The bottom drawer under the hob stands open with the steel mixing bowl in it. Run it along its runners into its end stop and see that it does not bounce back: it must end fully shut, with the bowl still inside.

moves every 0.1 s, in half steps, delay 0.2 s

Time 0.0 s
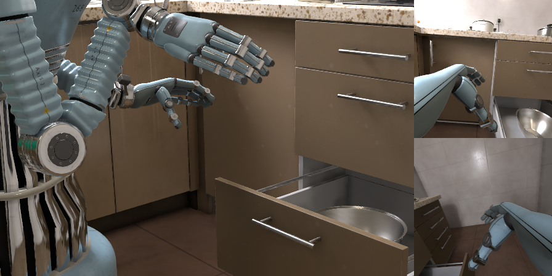C515 R514542531569564535550494413108t516523626i525655627m507655627r489656622l472656603e430574513 L488587636569567471441528424108t516477626i525345627m507345627r489344622l472344603e370532631

hold
Le508496524
Le524490562
Le533486577
Le543484584
Le553486583
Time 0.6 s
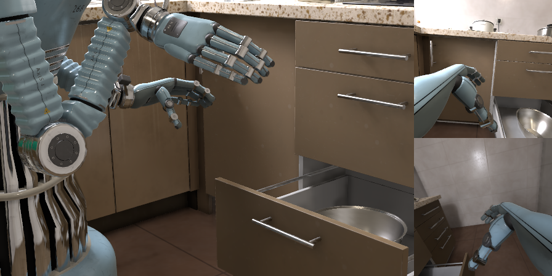C515 R514542531569564535550494414108t516523626i525655627m507655627r489656622l472656603e431574513 L488587636569567471441528424108t516477626i525345627m507345627r489344622l472344603e373530638

Le556488574
Le561488570
Le569490566
Le571492559
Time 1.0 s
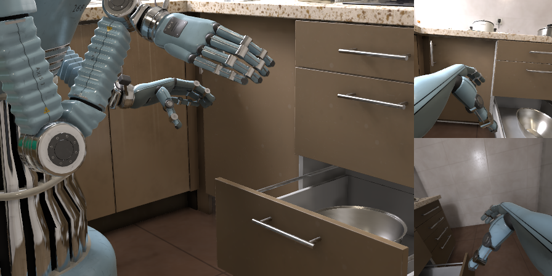C515 R514541531569564535550494414108t516523626i525655627m507655627r489656622l472656603e430574513 L488587636569567471441528424108t516477626i525345627m507345627r489344622l472344603e383527655

Le577492554
L502500497e580496546
L503498485502500501500e552508523
L506504470505500503500
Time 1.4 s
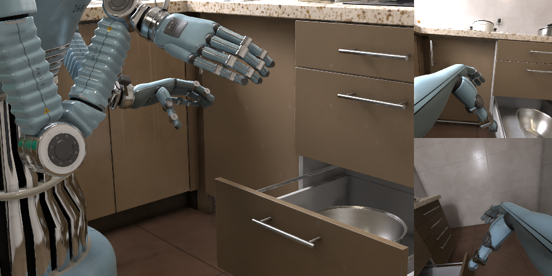C515 R514542531569564535550493414108t516523626i525655627m507655627r489656622l472656603e430574513 L488587636569567471441528424108t516477626i525345627m507345627r489344622l472344603e399525669

L510506446508500506500
L511510426512500508500
L513518412515498510500
L516526405516498513500
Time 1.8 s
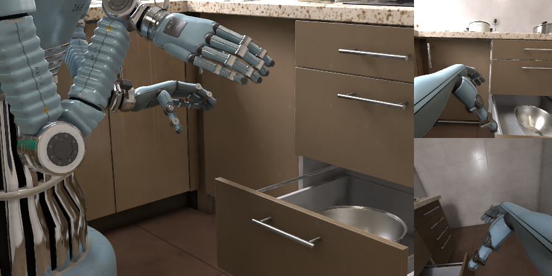C515 R514542531569564535550494414108t516523626i525655627m507655627r489656622l472656603e430573513 L489589627567570475441530425108t516477626i525345627m507345627r489344622l472344603e405531668

L517536406517500514500
L517548410522500514500e522584414
L514558418523498516500e538576417
L515566428522498517500e553564427
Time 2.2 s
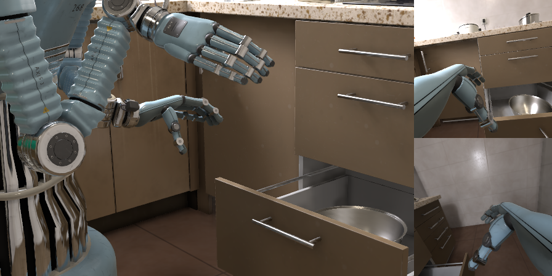C515 R514542531569564535550494413108t516523626i525655627m507655627r489656622l472656603e430573513 L492596607560579487439534429108t516477626i525345627m507345627r489344622l472344603e405552651

L514572440521498519500e558550435
L515580450522498517500e549540434
L512584460524498518500e539532435
L512586472523498520500
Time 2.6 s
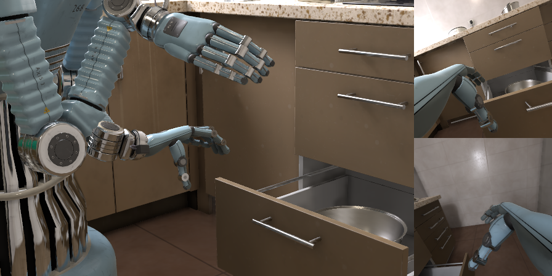C515 R514542531569564535550494413108t516523626i525655627m507655627r489656622l472656603e430574513 L495612593550587503436539434108t516477626i525345627m507345627r489344622l472344603e416567633

L512588482521498519500
L512588489520498516500
L511582498516500513500
L509572504511500509500
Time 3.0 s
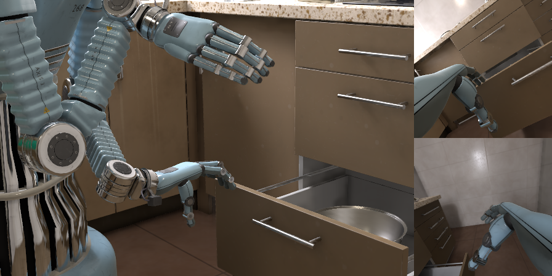C515 R514542531569564535550494413108t516523626i525655627m507655627r489656622l472656603e430574513 L497632588538590521432542440108t516477626i525345627m507345627r489344622l472344603e424573618

L517548511
L524522518e524502504
L528508523e521502519
L530502527
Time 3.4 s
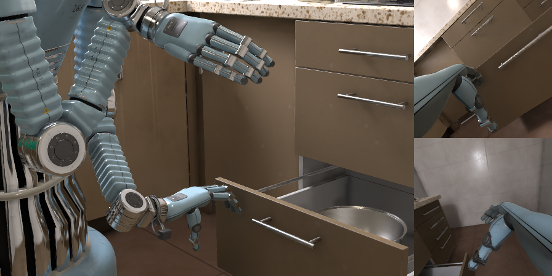C515 R514542531569564535550494413108t516523626i525655627m507655627r489656622l472656603e430574513 L501645589534590527430543443108t516477626i525345627m507345627r489344622l472344603e431575608

L543498536499502502500
L556498549499504502500
L565498558499506502500
L565498561498508503500m500498500
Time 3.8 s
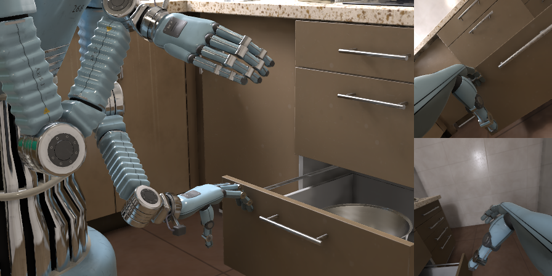C515 R514542531569564535550494413108t516523626i525655627m507655627r489656622l472656603e430574513 L509646596533591527430543443108t516477626i525345627m506346628r489344622l472344603e435575612

L565498561498510503500m500497499
L564496562499510502500
L564496562499510502500
L564496559498510503500
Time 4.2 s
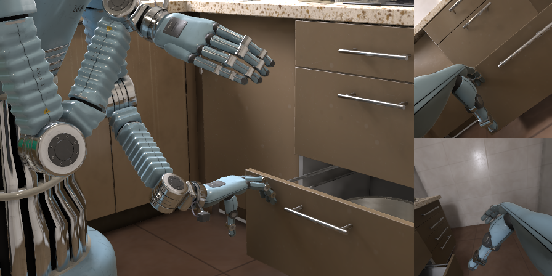C515 R514542531569564535550494414108t516523626i525655627m507655627r489656622l472656603e431574513 L523646610533591524425541447108t516477626i525345627m506345627r489344622l472344603e441574623

L559496556498510503500
L553496550497508501500
L548498544498506499500m500501500
L544498539500506500500
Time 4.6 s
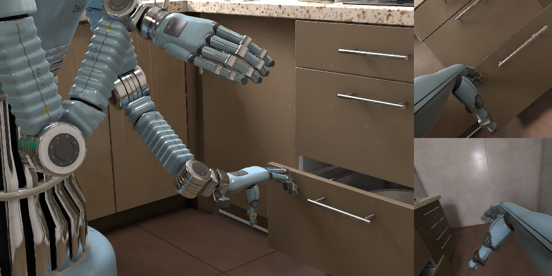C515 R514542531569564535550494414108t516523626i525655627m507655627r489656622l472656603e431574513 L537645623532592520421538453108t516477626i525345627m506344627r489344622l472344603e447570632

L537498534
L533498529m500500501
L528498523
L523498520e522490507
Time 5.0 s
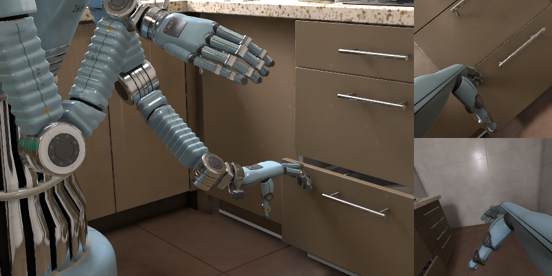C515 R514542531569564535550494414108t516523626i525655627m507655627r489656622l472656603e430574513 L547645631533593518419538455108t516477626i525345627m506345627r489344622l472344603e453568636

L520498516e521490504
L517498514m500500499e513494502
L516500513e510496499
L517500514e512496501
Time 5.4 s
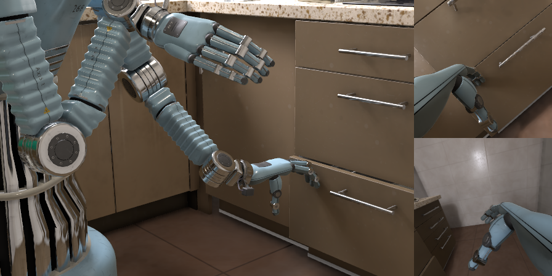C515 R514542531569564535550494413108t516523626i525655627m507655627r489656622l472656603e430574513 L552645635533593518419538455108t516477626i525345627m506345628r489344622l472344603e458566637

L517498514e510496499
L514498512m500499500e508496498
L508500506
hold
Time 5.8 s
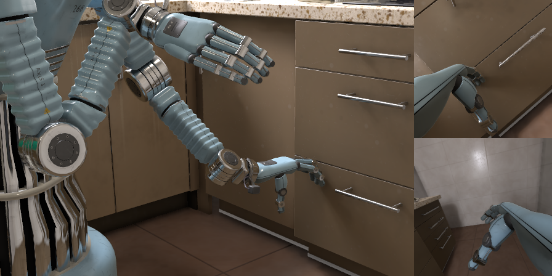C515 R514542531569564535550494413108t516523626i525655627m507655627r489656622l472656603e431574513 L555645638533593518419538455108t516477626i525345627m506346627r489345623l472344603e460566637

L505500503499502502500m500497500
Lr500498499
L503500502
L495500497m500496499r500497499
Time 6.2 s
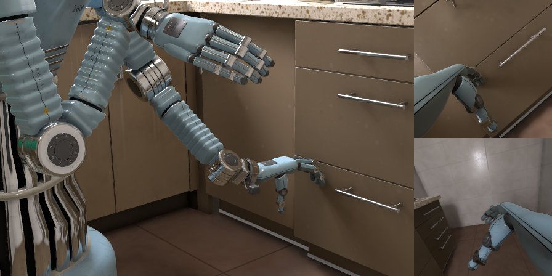C515 R514542531569564535550494414108t516523626i525655627m507655627r489656622l472656603e430574513 L556645638534592519419539456108t516477626i525345627m506347628r489346623l472344603e461566636

L483500486
L462496470499500502500r500499500
L444490455500500500500m500501500r500501500
L433480446502500497500
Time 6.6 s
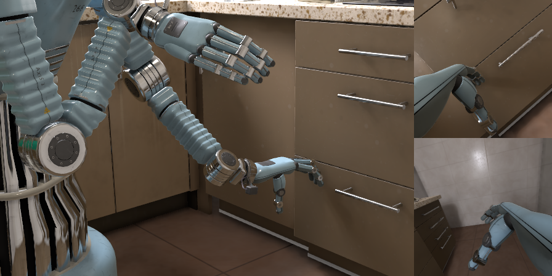C515 R514542531569564535550494414108t516523626i525655627m507655627r489656622l472656603e431574513 L553645636534592518419538456108t516477626i525345627m506343627r489343622l472344603e459566637

L428470442502500497500
L436464448502500497500m500501500
L447462457502500497500e463500509
L462470470502500497500
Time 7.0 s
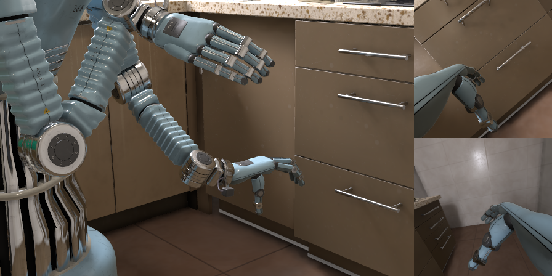C515 R514542531569564535550494414108t516523626i525655627m507655627r489656622l472656603e430574513 L538639624535592520420540456108t516477626i525345627m506344627r489344622l472344603e448568638

L478480483
L489490491
hold
L500498500
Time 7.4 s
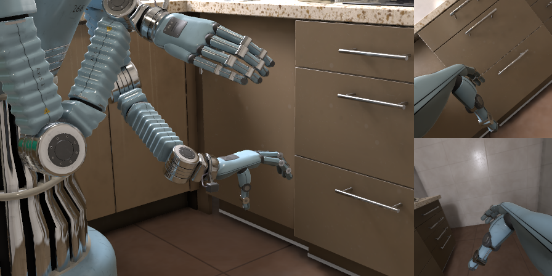C515 R514542531569564535550494413108t516523626i525655627m507655627r489656622l472656603e430574513 L531634619537591521421542456108t516477626i525345627m506345627r489344622l472344603e441568639

hold
hold
hold
hold
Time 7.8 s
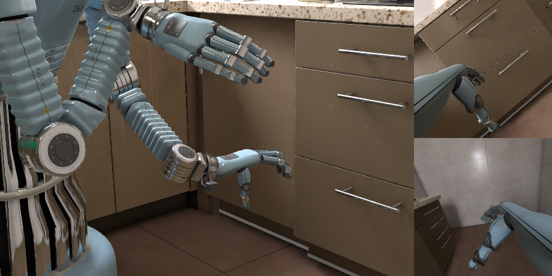C515 R514542531569564535550494414108t516523626i525655627m507655627r489656622l472656603e430574513 L531633618537591521421542456108t516477626i525345627m506345627r489344622l472344603e441567640

hold
hold
hold
hold
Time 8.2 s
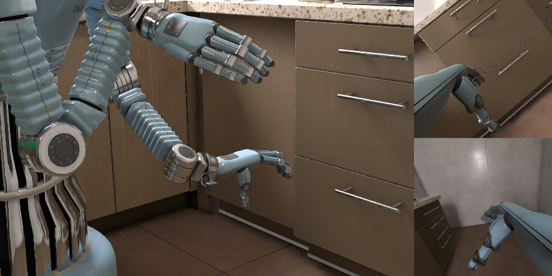C515 R514542531569564535550494413108t516523626i525655627m507655627r489656622l472656603e430574513 L531633618537591521421542456108t516477626i525345627m506345627r489344622l472344603e441567640

hold
hold
hold
hold
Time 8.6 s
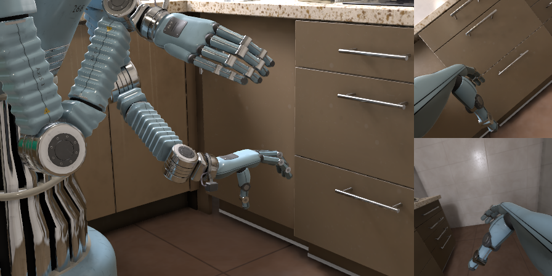C515 R514542531569564535550494414108t516523626i525655627m507655627r489656622l472656603e430574513 L531633618537591521421542456108t516477626i525345627m506345627r489344622l472344603e441567640

done
